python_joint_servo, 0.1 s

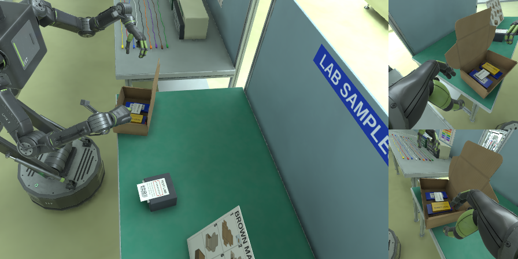R joints 37 29 -11 89 79 -90 -24, 504 -173 157, -17 36 -92, 60 78 19, 54, tips 15 13 125, 24 82 125, 6 82 125, -10 40 66, -21 39 59. L joints 32 41 -6 103 75 -84 12, 498 233 209, -10 -47 -88, -93 35 -8, 64, tips 15 -6 124, 23 -84 125, 6 -86 125, -10 -40 66, -22 -39 60. Torso joints 435. Base. Camera 795 -986 1117, 3 64 -77, 99 6 10
right.servo_j([0.641, 0.501, -0.192, 1.546, 1.379, -1.567, -0.427])
right.gripper.move(0.054)
right.move_thumb(0.015, 0.013, 0.125)
right.move_index(0.024, 0.082, 0.125)
right.move_middle(0.006, 0.082, 0.125)
right.move_ring(-0.010, 0.040, 0.066)
right.move_little(-0.021, 0.039, 0.059)
left.servo_j([0.564, 0.709, -0.103, 1.790, 1.307, -1.467, 0.203])
left.gripper.move(0.064)
left.move_thumb(0.015, -0.006, 0.124)
left.move_index(0.023, -0.084, 0.125)
left.move_middle(0.006, -0.086, 0.125)
left.move_ring(-0.010, -0.040, 0.066)
left.move_little(-0.022, -0.039, 0.060)
torso.move(0.435)
base.move(0.000, 0.000, 0.000)

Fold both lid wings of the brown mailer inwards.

right.servo_j([0.574, 0.546, -0.082, 1.545, 1.410, -1.525, -0.270])
right.gripper.move(0.052)
right.move_thumb(0.015, 0.012, 0.125)
right.move_index(0.024, 0.081, 0.125)
right.move_middle(0.007, 0.082, 0.125)
right.move_ring(-0.010, 0.040, 0.067)
right.move_little(-0.021, 0.039, 0.060)
left.servo_j([0.628, 0.597, -0.126, 1.555, 1.261, -1.360, 0.241])
left.gripper.move(0.053)
left.move_thumb(0.015, -0.011, 0.124)
left.move_index(0.023, -0.080, 0.125)
left.move_middle(0.006, -0.081, 0.125)
left.move_little(-0.021, -0.039, 0.060)
